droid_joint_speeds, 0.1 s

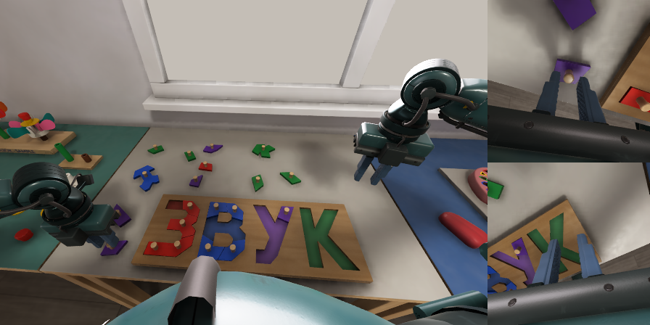R joints 79 82 -69 125 -85 100 75, 341 -346 172, 0 0 -100, -53 -85 0, 24. L joints 83 67 -98 122 -100 80 -131, 365 273 42, -1 0 -100, -13 -99 0, 24. Torso joints 297. Base. Camera 110 -15 489, 71 -14 -69, -19 -98 0

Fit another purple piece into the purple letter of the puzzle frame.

[0.00, 0.00, 0.00, 0.00, 0.00, 0.00, 0.00, 0.78, -0.13, -0.03, -0.06, -0.08, -0.13, -0.13, -0.01, 0.78, 0.000, 0.000, 0.000, 0.00]
